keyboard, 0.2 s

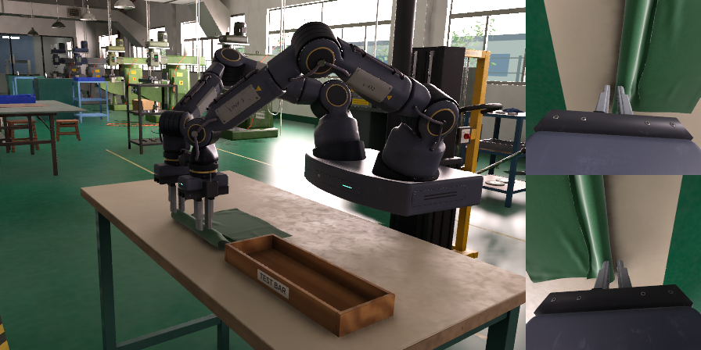R -220 363 1205, 0 100 0, -83 0 -55, 13. L -133 363 1070, 0 100 0, 83 0 56, 13. Base. Camera 410, 0 22 98, 100 -2 0

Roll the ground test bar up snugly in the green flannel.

R> d2 f7 w2 L> d3 f7 w2
